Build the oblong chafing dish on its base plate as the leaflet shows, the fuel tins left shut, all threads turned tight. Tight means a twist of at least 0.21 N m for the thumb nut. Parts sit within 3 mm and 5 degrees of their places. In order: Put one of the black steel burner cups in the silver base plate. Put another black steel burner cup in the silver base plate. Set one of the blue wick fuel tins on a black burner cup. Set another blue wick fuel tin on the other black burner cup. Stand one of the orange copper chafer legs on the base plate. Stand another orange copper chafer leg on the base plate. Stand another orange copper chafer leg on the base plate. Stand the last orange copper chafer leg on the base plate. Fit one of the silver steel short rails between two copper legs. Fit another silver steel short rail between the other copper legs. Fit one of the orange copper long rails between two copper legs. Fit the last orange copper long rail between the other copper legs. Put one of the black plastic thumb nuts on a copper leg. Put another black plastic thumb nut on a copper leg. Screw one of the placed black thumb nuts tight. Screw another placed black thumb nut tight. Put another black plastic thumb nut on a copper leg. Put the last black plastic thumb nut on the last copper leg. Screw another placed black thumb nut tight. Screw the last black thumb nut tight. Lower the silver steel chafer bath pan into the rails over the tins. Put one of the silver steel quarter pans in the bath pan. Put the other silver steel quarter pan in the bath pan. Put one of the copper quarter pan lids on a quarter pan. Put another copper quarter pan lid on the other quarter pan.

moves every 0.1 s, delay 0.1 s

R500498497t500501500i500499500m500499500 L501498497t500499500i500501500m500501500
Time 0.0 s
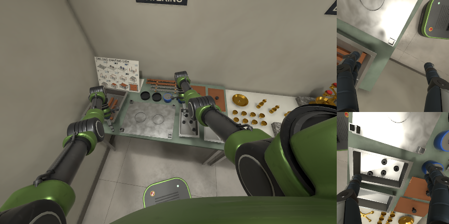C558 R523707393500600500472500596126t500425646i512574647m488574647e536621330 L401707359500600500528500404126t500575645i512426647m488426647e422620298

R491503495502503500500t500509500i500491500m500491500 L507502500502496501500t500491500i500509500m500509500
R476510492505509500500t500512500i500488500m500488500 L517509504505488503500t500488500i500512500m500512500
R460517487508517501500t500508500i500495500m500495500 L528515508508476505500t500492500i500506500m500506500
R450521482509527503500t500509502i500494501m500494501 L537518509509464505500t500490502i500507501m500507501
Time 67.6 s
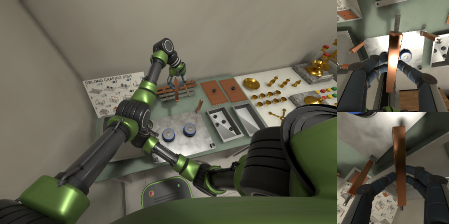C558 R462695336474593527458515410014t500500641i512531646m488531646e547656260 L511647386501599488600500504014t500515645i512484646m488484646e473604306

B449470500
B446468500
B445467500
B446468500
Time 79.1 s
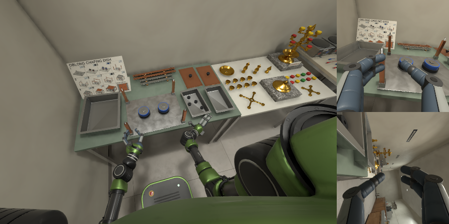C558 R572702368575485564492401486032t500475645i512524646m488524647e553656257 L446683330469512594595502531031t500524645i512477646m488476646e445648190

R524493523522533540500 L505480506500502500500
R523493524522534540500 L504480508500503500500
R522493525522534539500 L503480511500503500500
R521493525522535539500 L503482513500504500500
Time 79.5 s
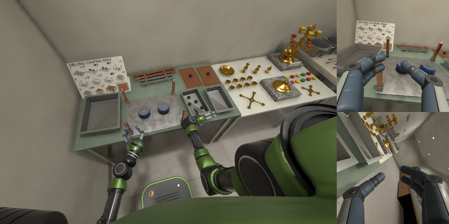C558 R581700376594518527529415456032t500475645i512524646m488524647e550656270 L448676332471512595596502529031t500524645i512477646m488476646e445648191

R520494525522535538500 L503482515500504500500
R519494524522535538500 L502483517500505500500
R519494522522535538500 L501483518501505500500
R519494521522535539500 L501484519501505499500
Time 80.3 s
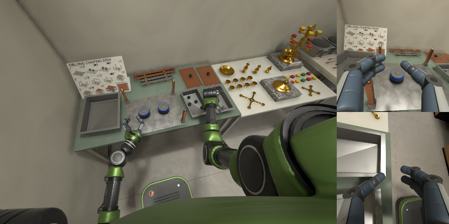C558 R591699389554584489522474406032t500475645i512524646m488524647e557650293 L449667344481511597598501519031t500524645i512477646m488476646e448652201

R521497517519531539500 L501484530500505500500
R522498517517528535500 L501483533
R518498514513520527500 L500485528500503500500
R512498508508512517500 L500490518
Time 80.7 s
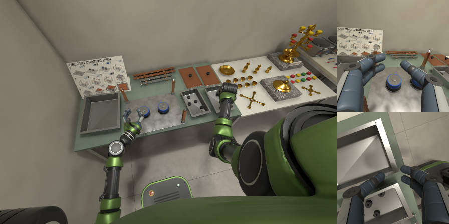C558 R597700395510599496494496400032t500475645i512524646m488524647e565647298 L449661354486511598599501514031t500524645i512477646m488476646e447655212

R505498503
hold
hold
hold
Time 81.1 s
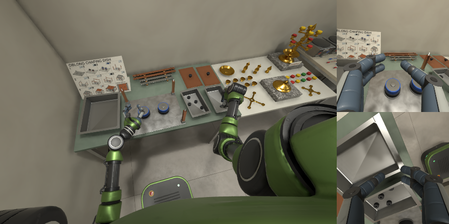C558 R599699397499600500487500401032t500475645i512524646m488524647e566647298 L449660358487511599599500513031t500524645i512477646m488476646e447655214

hold
hold
B502501501
B507502503
B515504507
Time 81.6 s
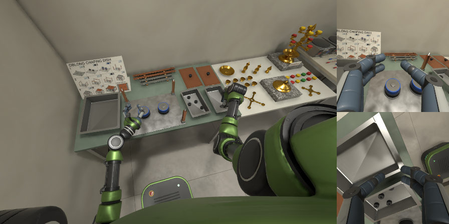C558 R598699397499600500488500401032t500475645i512524646m488524647e565647299 L449660358487511599599501513031t500524645i512477646m488476646e446655215

B524507510
B532510513
B539512516
B544514519
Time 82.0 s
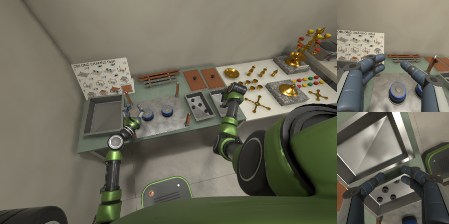C558 R598699397499600500488500401032t500475645i512524646m488524647e564647302 L448660358487511599599501513031t500524645i512477646m488476646e445655217

B549516521
B552517522
B555517523
B557518524
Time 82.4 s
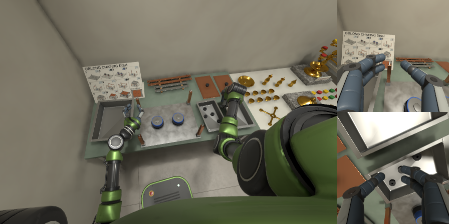C558 R598699397500600500488500401032t500475645i512524646m488524647e564647302 L449660358487511599599501513031t500524645i512477646m488476646e445655217

B557518525
B556518525
B554517523
B551516522
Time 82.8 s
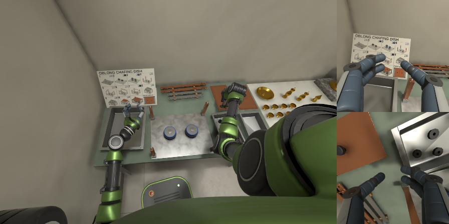C558 R599699396500600500488500401032t500475645i512524646m488524647e564647300 L449660357487511599599501513031t500524645i512477646m488476646e446655216

B547515520
B542514518
B536511515
B529509512
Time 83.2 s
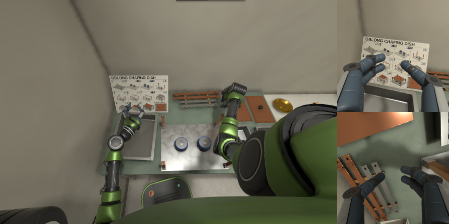C558 R599699396500600500488500401032t500475645i512524646m488524647e565647299 L449660357487511599599500513031t500524645i512477646m488476646e447655214

B521506509
B513504506
hold
hold
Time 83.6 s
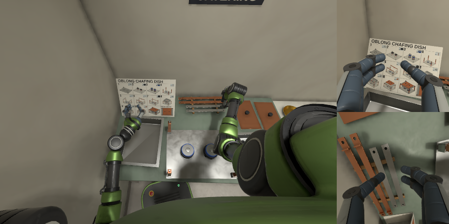C558 R599699396500600500488500401032t500475645i512524646m488524647e567647296 L449660357487511599599500513031t500524645i512477646m488476646e448655212

hold
hold
hold
hold
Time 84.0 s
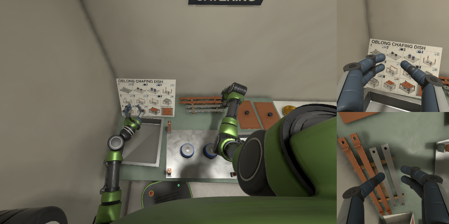C558 R598699397500600500488500401032t500475645i512524646m488524647e566647299 L449660358487511599599501513031t500524645i512477646m488476646e447655215

hold
hold
hold
R487507505501496500500
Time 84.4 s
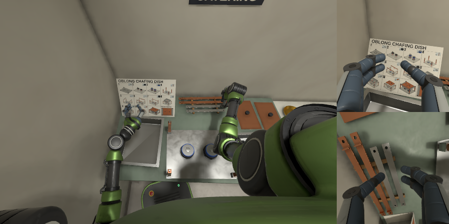C558 R599699397500600500488500401032t500475645i512524646m488524647e566647298 L449660358487511599599500513031t500524645i512477646m488476646e447655214

R473517513501493500500
R455529522501489500500
R445535528500487500500
R444535528500488500500
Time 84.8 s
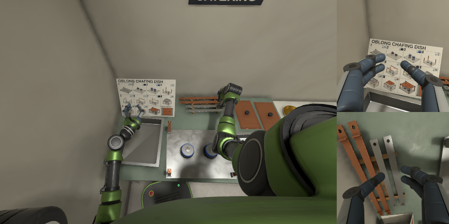C558 R589706402500600501496501400032t500475645i512524646m488524647e564646302 L449660358487511599599501513031t500524645i512477646m488476646e447655214

R451530524500492500500
R467519515
R482509507
hold
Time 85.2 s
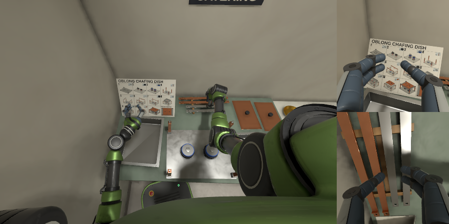C558 R575715409500600500505500400032t500475645i512524646m488524647e561643307 L449660357487511599599500513031t500524645i512477646m488476646e447655214

R498500499
hold
hold
R499511499
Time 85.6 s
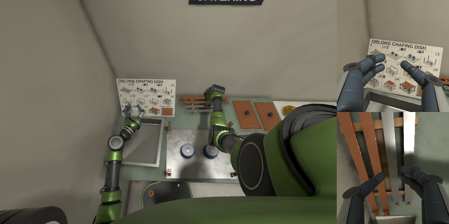C558 R574715409499600500505500400032t500475645i512524646m488524647e560643307 L449660358487511599599501513031t500524645i512477646m488476646e447655214

R499522499
R499527499
R499525499
R499519499
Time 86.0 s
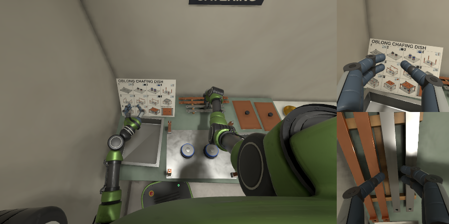C558 R574723409499600500505500400032t500475645i512524646m488524647e561641310 L449660358487511599599500513031t500524645i512477646m488476646e447655214

R499514498
hold
R500505498
Rt500496501i500502501
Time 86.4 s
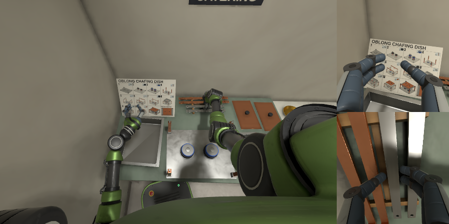C558 R574726410500600501505501400027t500478645i512522646m488522646e561641312 L449660358487511599599500513031t500524645i512477646m488476646e448655215

hold
R500504498t500495502i500503502m500503501
Rm500504501
Rt500494502i500504501
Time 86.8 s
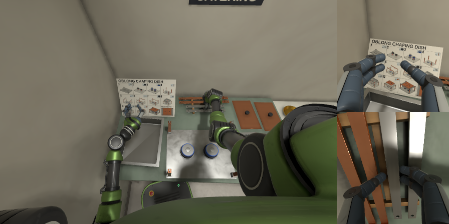C558 R574726410500600501505501400028t500477645i512522647m488522646e561640312 L449660358487511599599500513031t500524645i512477646m488476646e447655215

Rm500504501
Rt500495501i500505501
Rt500495501m500505501
Rt500504500i500496500m500497500
Rt500505500m500496500
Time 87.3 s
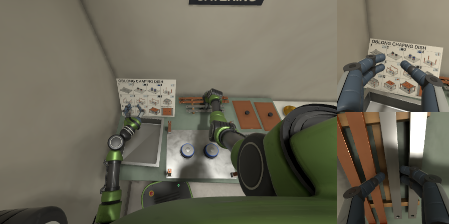C558 R574726410500600501505501400031t500475646i512523647m488523646e561640312 L449660358487511599599500513031t500524645i512477646m488476646e447655215

Rt500506500i500495500
Rt500506500i500501501m500502501
Rt500501499i500501500m500501500
Rt500509496i500493497m500494498
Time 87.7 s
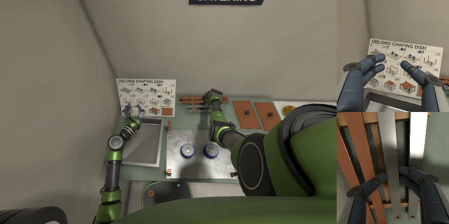C558 R574726409500600500505500400022t500480646i512519646m488519646e561640311 L449660358487511599599500513031t500524645i512477646m488476646e447655214

Rt500518491i500485494m500485495
Rt500525488i500480492m500480493
R499493498
R499478498m500482493
R497464495500499500500
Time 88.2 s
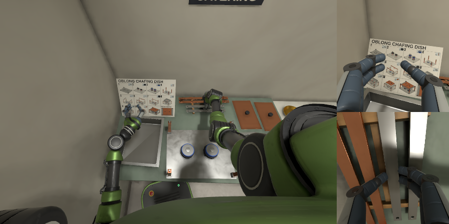C558 R574725408499600500505500400018t500482644i512517646m488518646e561641310 L449660357487511599599501513031t500524645i512477646m488476646e447655214

R494457490501498499500
R485460477500496500500
R474468461500495500500
R466478449500494500500
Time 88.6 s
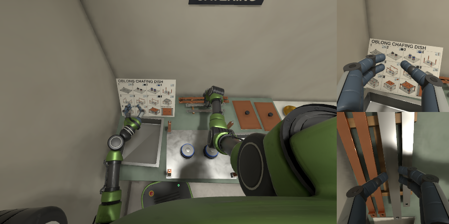C558 R570713403500600500508500400018t500483644i512517646m488518646e558647300 L449660357487511599599501513031t500524645i512477646m488476646e447655214

R463488445500495500500
R468493453500496500500
R479496470
R490498485
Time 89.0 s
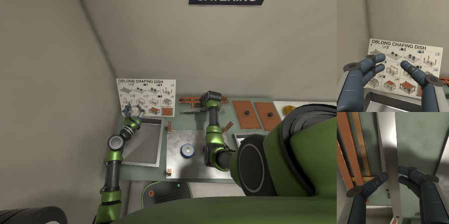C558 R561710389500600501513501401018t500483644i512518646m488518646e554653284 L449660358487511599599500513031t500524645i512477646m488476646e447655214

hold
hold
hold
hold
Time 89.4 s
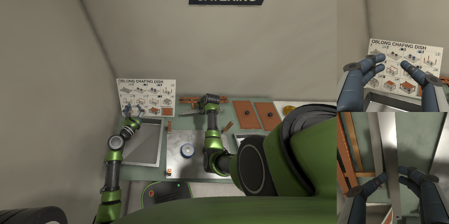C558 R559711386500600500513500401018t500483644i512518646m488518646e554654282 L449660358487511599599501513031t500524645i512477646m488476646e447655214

B500496498
B500487495
Rt500522490m500481492 B500477491
B500468487
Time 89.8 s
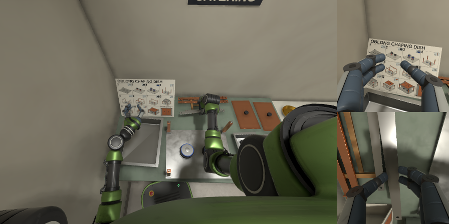C558 R561710387500600500513500401018t500483644i512518646m488518646e557654283 L450660358487511599599500513031t500524645i512477646m488476646e450655215

L506499501 B499460483
B499453480
B499447478
B499442476
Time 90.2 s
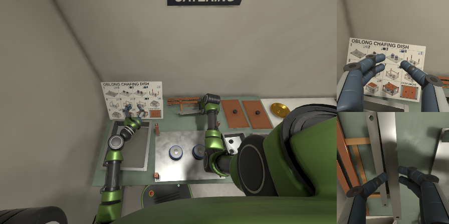C558 R560711386500600500513500401018t500482644i512517646m488518646e558654283 L449660358487511599599500513031t500524645i512477646m488476646e451655215

B498439474
B498438473
B498438473
B498439474
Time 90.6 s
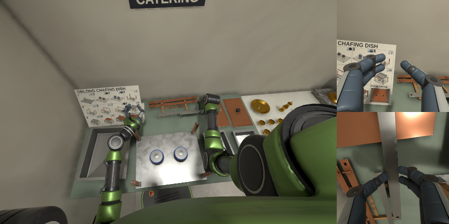C558 R559711386500600500513500401018t500482644i512517646m488518646e554654282 L449660358487511599599501513031t500524645i512477646m488476646e447655214

B499441475
B499446477
B499452480
B499459483
